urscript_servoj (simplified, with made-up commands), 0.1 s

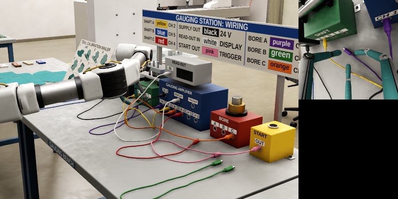R joints 112 14 -93 70 -81 58 -2, 730 185 904, 31 48 -82, -44 -69 -57, 43, tips 0 -28 200, 24 13 200, -24 14 199. Torso joints 183. Base. Camera 62 -1521 1447, 38 88 -28, 92 -40 -1
servoj([1.9514, 0.2489, -1.6150, 1.2223, -1.4147, 1.0077, -0.0364])
rq_move(193)
set_thumb([0.000, -0.028, 0.200])
set_index([0.024, 0.013, 0.200])
set_middle([-0.024, 0.014, 0.199])
set_torso([0.183])
set_base([0.000, 0.000, 0.0000])

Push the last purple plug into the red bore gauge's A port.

servoj([1.9351, 0.2404, -1.6054, 1.1939, -1.3959, 1.0148, -0.0927])
rq_move(192)
set_thumb([0.000, -0.029, 0.199])
set_index([0.024, 0.013, 0.199])
set_middle([-0.024, 0.014, 0.200])
set_base([0.000, 0.000, 0.0001])
